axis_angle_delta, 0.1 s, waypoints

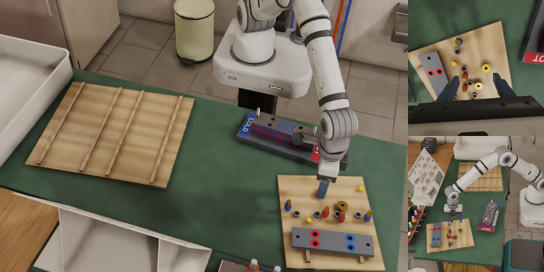R 601 329 109, 0 0 -100, -100 -9 0, 71. Base. Camera 1456 284 1156, -64 -22 -74, -32 95 0

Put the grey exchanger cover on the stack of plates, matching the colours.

position: 7.2 4.6 -1.7; rotation: -0.01 -0.01 1.00 4.3
base: 0.0 0.0 0.0
